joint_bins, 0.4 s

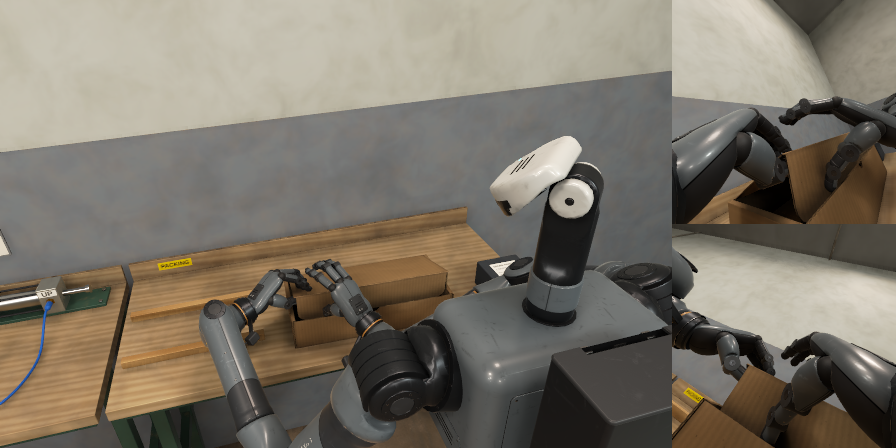R joints 64 12 -95 86 -57 -78 119, 498 243 1008, 86 45 -26, 24 12 96, 96, tips 13 -16 117, 28 100 125, 6 100 125, -17 100 121. L joints 3 31 24 102 121 -75 -47, 519 275 998, 22 -85 -47, -46 33 -82, 3, tips 17 -34 123, 24 -53 124, 6 -54 121, -13 -54 119. Torso joints 631. Base. Camera -367 383 1688, 85 -19 -50, -24 -97 -5

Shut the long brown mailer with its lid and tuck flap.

128 128 128 130 128 127 126 225 129 127 128 128 128 128 128 128 128 128 128 128 128 128 128 128 128 128 128 0 128 128 128 128 128 128 128 128 128 128 128 128 128 128 128 128
